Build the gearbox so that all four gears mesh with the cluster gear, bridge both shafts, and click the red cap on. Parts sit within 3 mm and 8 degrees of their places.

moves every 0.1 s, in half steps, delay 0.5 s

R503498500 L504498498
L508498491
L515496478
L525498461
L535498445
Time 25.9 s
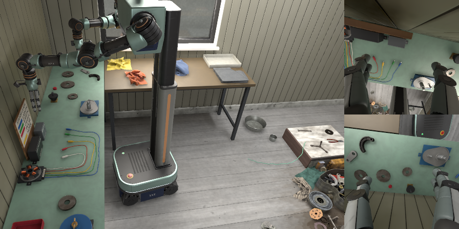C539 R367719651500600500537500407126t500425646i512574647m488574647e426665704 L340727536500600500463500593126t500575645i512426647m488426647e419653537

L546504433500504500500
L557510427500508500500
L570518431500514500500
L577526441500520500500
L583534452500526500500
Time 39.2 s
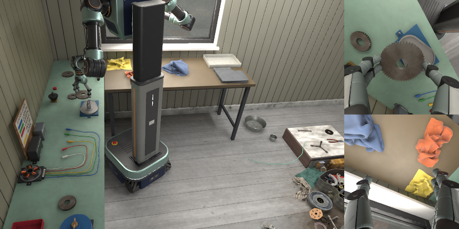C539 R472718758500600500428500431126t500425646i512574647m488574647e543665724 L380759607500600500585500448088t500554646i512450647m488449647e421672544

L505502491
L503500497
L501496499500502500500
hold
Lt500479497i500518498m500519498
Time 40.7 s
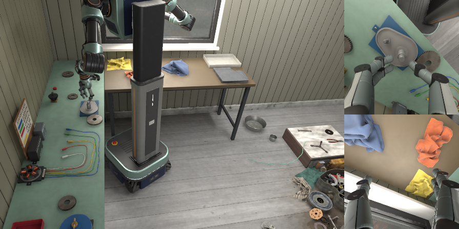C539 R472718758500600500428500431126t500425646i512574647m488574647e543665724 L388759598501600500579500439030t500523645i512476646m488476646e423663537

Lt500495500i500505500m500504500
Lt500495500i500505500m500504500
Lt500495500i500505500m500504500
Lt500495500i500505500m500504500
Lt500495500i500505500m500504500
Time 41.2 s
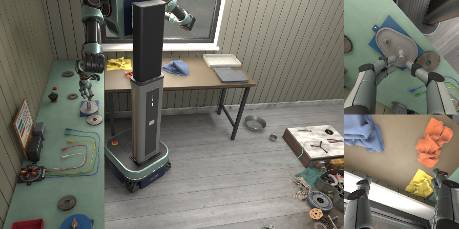C539 R472718758500600500428500431126t500425646i512574647m488574647e543665724 L388759598501600500579500439016t500516645i512483646m488482646e423663537

Lt500495500i500505500m500504500
Li500505500m500504500 B497499500
Li500504500m500504500 B500500500
Lm500504500
Lm500504500
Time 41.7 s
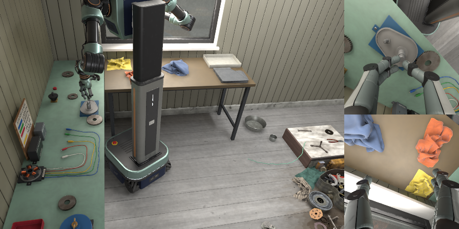C539 R472718758500600500428500431126t500425646i512574647m488574647e543665724 L388759598501600500579500439002t500508645i512490647m488488646e423663537

Lt500496498i500504498m500502499
Lt500488494i500510495m500507496
Lt500482490i500515493m500512494
Lt500481489i500516492m500513493
hold
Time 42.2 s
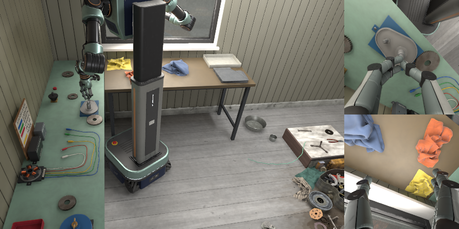C539 R472718758500600500428500431126t500425646i512574647m488574647e543665724 L388758598501600500579500439000t500505646i512495647m488493646e423663537

Lt500484490i500514493
Lt500485490m500511495
Li500513493
Lt500486490m500510495
hold
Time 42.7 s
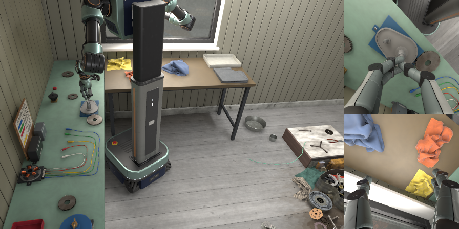C539 R472718758500600500428500431126t500425646i512574647m488574647e543665724 L388758598501600500579500439000t500501644i512497646m488496644e423663537

Li500512493
Lt500487490m500509495
Lt500489492i500510495m500507496 B499500500
Lt500495496i500505498m500502499 B491496500
Lt500501500i500499501m500497502 B478490500
Lt500503501i500497501m500495502 B466485500
B463484500
B470487500
Lm500499500 B484493500
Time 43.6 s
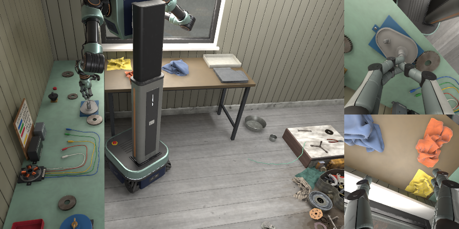C539 R472718758500600500428500431126t500425646i512574647m488574647e545665723 L388759598501600500579499439000t500502642i512498645m488496644e424663536

Lt500495497i500504498m500505498
Lt500488493i500510495m500511495
Lt500485491i500512494m500513494
Lt500492496i500507497m500506498
Lt500500501i500501500m500500501
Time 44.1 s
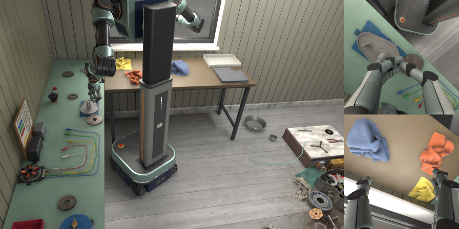C539 R491718750499600500428500431126t500425646i512574647m488574647e560665716 L407758590500600500579500439000t500505643i512495646m488492646e440663530

Lt500504502i500498502m500497502
Li500498501
hold
hold
L499502499500506500500
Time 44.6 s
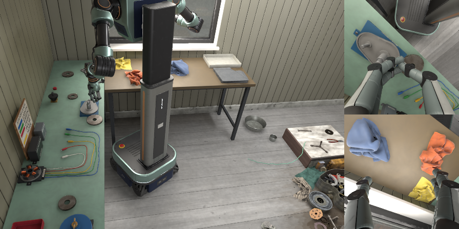C539 R487719752500600500428500431126t500425646i512574647m488574647e559665717 L404759591501600500579499439000t500502642i512497645m488495645e439663530

L500502494501514501500t500511504i500489504m500490503
L501504490503522500500t500535506i500468506m500468505
L501506490503528500500t500558502i500444501m500450502
L498508490501532501500t500545499
L498508490501532501500t500532495i500470495m500469495
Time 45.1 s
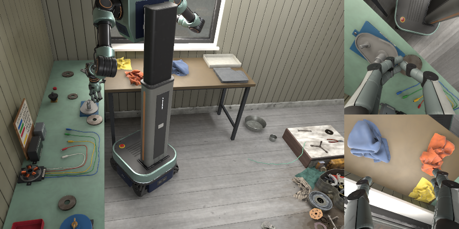C539 R488718751500600500428500431126t500425646i512574647m488574647e560665717 L404759591501600500579499438000t500505643i512495646m488493646e439663530

L500506489503530500500t500514497i500486496
L501506490503532500500
L500508489501532501500
L498508490501532501500t500500499
L498506490501530501500t500498500
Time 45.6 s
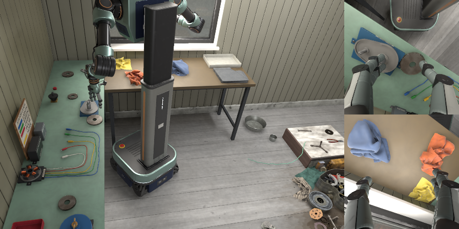C539 R488718751500600500428500431126t500425646i512574647m488574647e560665717 L404760589500600502561501421097t500559648i512443650m488446650e437661528

L500506492501530501500i500500499
L500508492501532501500
L498508490503532503500
L500506489503532503500
L500506489501530501500
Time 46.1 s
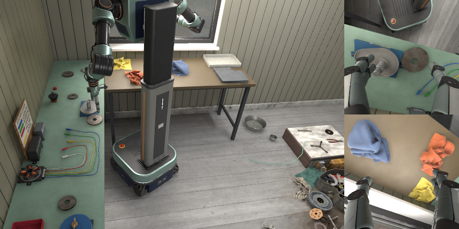C539 R488718751500600500428500431126t500425646i512574647m488574647e560665717 L404762586500600503535503407117t500568645i512434647m488435647e435659527

L500508489501530501500
L500508492503532503500
L500506492503532503500
L498506490503530503500
L500508489500530503500
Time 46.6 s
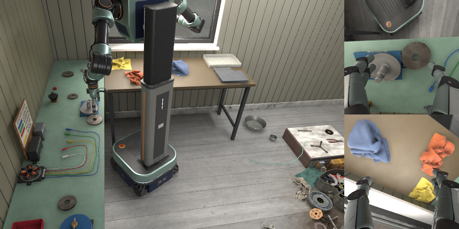C539 R488718751500600500428500431126t500425646i512574647m488574647e560665717 L404764584500600505506505400115t500567645i512434646m488435647e434657526

L500508489500532503500
L500506492502532504500
L498506490502530504500
L500508489502530504500
L500508489502532504500
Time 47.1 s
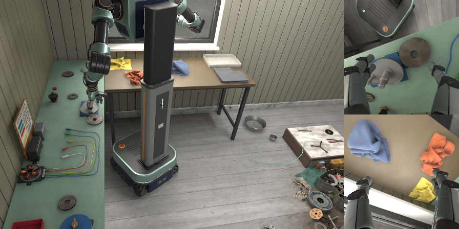C539 R488718751500600500428500431126t500425646i512574647m488574647e560665717 L404767581499600508477507403115t500567645i512434646m488435647e433656525

L500506492500532503500
L500506492500530503500
L498508490502530504500
L500508489502532504500
L500506492502532504500
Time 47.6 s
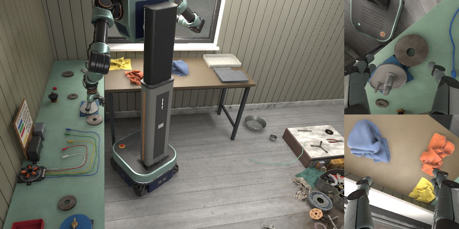C539 R488718751500600500428500431126t500425646i512574647m488574647e560665717 L404769579498600509449507414115t500567645i512434646m488435647e433655524

L501506490502530504500
L500508489502530504500
L498508490500532506500
L498508490500532506500
L500506492500528506500
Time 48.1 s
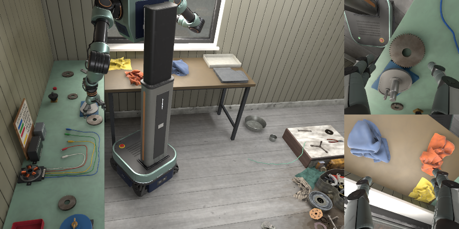C539 R488718751500600500428500431126t500425646i512574647m488574647e560665717 L403771576497599510426505433115t500567645i512434646m488435647e433655524

L500504492502524504500
L500504494500518503500
hold
L500500500500502500500
hold
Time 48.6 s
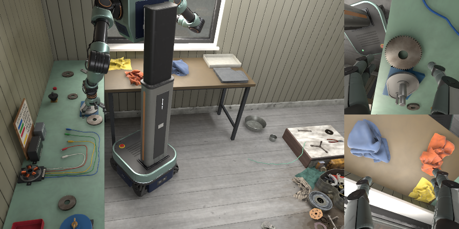C539 R488718751500600500428500431126t500425646i512574647m488574647e560665717 L403773573496599512409502458115t500567645i512434646m488435647e433654524

hold
hold
hold
L500500500
hold
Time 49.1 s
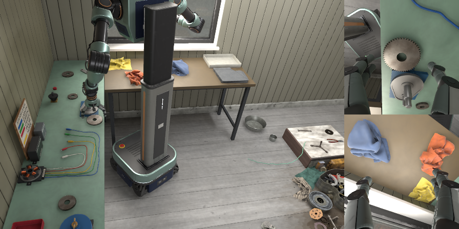C539 R488718751500600500428500431126t500425646i512574647m488574647e560665717 L403774573496599513405500468115t500567645i512434646m488435647e433654524

hold
L500506500496500499500
L501514501492500500500
L499520501489500500500
L500522500489500500500
L500522500492500500500
L500520503
L499514501
L499510499
hold
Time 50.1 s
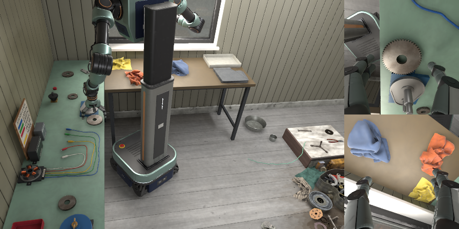C539 R488718751500600500428500431126t500425646i512574647m488574647e560665717 L403777573496600506405498468115t500567645i512434646m488435647e437660528

hold
L500500500
hold
Lt500496500i500505500m500504500
Lt500495500i500506500m500505500
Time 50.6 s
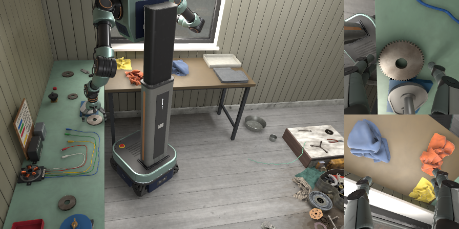C539 R488718751500600500428500431126t500425646i512574647m488574647e560665717 L403782573496600504405497468115t500567645i512434646m488435647e439664531

Li500506500m500505500
Lt500497500i500506500m500505500
Li500506500m500505500
Lt500498500i500506500m500505500
Lt500497500i500506500m500505500
Lt500496500i500502500m500505500
Lt500496500m500506500
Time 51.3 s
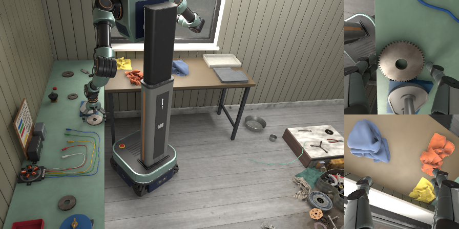C539 R488718751500600500428500431126t500425646i512574647m488574647e560665717 L403782573496600504405497468105t500562646i512440646m488440647e439664531

Lt500496500m500506501
Lt500496500m500501501
Lt500498501i500504501m500504501
Lt500489501i500512501m500511500
Lt500480500i500519501m500518500
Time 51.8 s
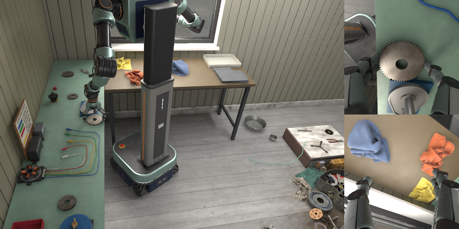C539 R489718751500600500428500431126t500425646i512574647m488574647e560665717 L403782573496600504405497468095t500557646i512445646m488446646e439664531

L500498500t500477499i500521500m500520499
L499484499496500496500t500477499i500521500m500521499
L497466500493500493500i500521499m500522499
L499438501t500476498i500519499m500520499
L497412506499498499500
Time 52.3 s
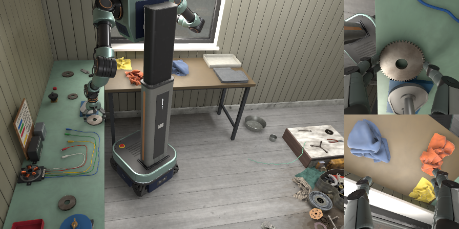C539 R489718751500600500428500431126t500425646i512574647m488574647e560665717 L403782573496600504405498468090t500554646i512446646m488448647e438663530

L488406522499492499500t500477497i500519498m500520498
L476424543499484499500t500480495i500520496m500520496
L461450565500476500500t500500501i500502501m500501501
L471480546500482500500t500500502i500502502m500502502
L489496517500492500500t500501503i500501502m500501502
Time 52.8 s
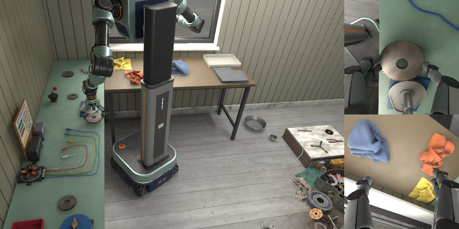C539 R488718751500600500428500431126t500425646i512574647m488574647e560665717 L403772573500600500405500467065t500541646i512458647m488459647e431655524

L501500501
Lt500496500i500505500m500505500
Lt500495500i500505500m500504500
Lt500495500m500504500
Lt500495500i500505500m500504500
